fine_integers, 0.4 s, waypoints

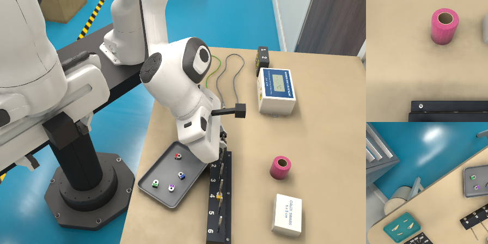R 599 -203 344, 0 0 -100, 0 100 0, 80. L 676 152 92, 50 36 -79, 59 -81 0, 17. Camera 938 -289 725, -45 49 -75, 74 67 0
59893,-20253,34441,8,-31409,-1,8000,67648,15238,9227,-26547,-8642,-9136,1737

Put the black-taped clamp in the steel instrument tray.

59881,-20254,34453,9,-31415,1,8000,67614,15128,14149,-26518,-8686,-9107,1
